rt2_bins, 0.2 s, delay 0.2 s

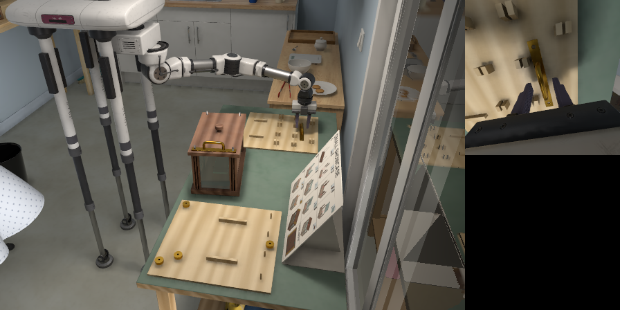R 882 174 48, 0 0 -100, 100 7 0, 40. Base. Camera 916 -1517 965, -18 82 -55, 98 21 -1

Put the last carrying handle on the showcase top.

0 128 128 127 128 129 127 162 128 128 128
